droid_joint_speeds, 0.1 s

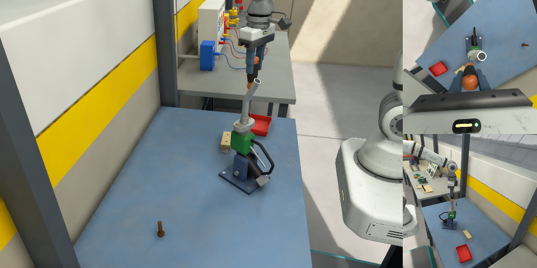R joints 12 3 111 0 66 -163, 463 -84 397, 0 0 -100, 48 88 0, 32. Torso joints 511. Base. Camera 383 816 744, 22 -81 -55, -97 -26 0

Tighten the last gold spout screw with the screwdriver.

[-0.01, -0.01, 0.01, 0.01, -0.02, 1.97, 0.79, -0.001, 0.000, 0.000, 0.00]
